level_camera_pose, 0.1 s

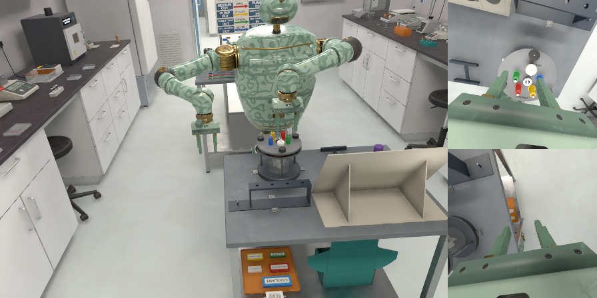R -110 676 1202, 1 98 -20, -100 1 -4, 50. L 208 597 1199, 0 100 -2, -100 0 1, 58. Base. Camera 821, -3 49 87, 100 7 0
R472669550501598480400501496050 L552649550500600498400500501058 B500500500

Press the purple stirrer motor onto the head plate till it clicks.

L565651552500600500400500497058
